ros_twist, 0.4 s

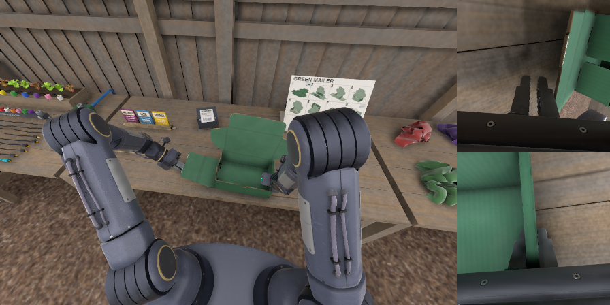R 466 -117 25, 50 8 -86, -2 -99 -11, 9. L 465 267 37, -2 -71 -71, -1 -71 71, 9. Base. Head 8 50. Camera 50 12 700, 63 9 -77, 14 -99 0

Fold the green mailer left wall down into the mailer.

right_twist: {linear: {x: 0.001, y: 0.006, z: -0.010}, angular: {x: -0.24, y: 0.01, z: 0.01}}
right_gripper: {position: 0.008}
left_twist: {linear: {x: -0.007, y: -0.076, z: 0.116}, angular: {x: 0.00, y: 0.01, z: 0.00}}
left_gripper: {position: 0.068}
cmd_vel: {linear: {x: 0.000, y: 0.000}, angular: {z: 0.000}}
head: {pan: 0.00, tilt: 0.00}
